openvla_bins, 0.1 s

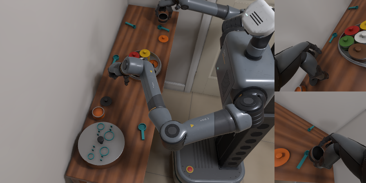R 156 -451 1667, 0 55 84, -88 -39 25, 33, tips 16 13 123, 27 80 125, 6 44 67, -13 41 59. L -88 -68 1395, 0 57 82, 74 55 -38, 50, tips 17 -1 123, 28 -91 125, 6 -44 75, -13 -40 67. Base. Camera 1209, 0 -56 -83

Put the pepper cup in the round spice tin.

124 142 116 129 119 112 47 128 128 128 128 128 128 128 128 126 128 128 128 119 142 121 127 126 124 134 128 128 128 128 128 128 128 128 128 128 128 128 128 128 128
